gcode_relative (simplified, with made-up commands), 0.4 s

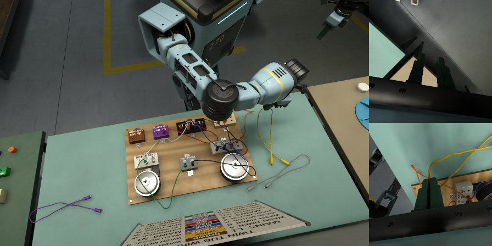R 411 -70 131, -9 -14 -99, 83 -56 0, 3. L 380 340 234, -15 0 -99, 1 100 -1, 23. Base. Camera 546 -642 916, -37 30 -88, 70 71 -5

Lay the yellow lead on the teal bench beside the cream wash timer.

T1 G91 G1 X-51.6 Y34.6 Z-74.7 A-0.3 B0.3 C0.5 S0.2
